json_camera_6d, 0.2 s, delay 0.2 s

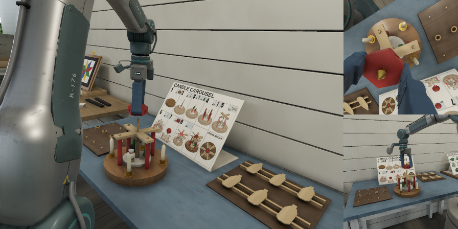R -116 -30 742, -8 94 32, -1 -33 95, 59. Base. Camera 442, 7 -95 -31
{"arm": {"position": [-0.116, -0.030, 0.742], "rotation": [-0.997, -0.071, -0.037, -0.012, -0.326, 0.945], "gripper": 0.059}, "base": [0.000, 0.000, 0.000]}

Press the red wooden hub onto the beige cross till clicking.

{"arm": {"position": [-0.115, -0.024, 0.744], "rotation": [-0.997, -0.066, -0.035, -0.012, -0.322, 0.947], "gripper": 0.040}, "base": [0.000, 0.000, 0.000]}
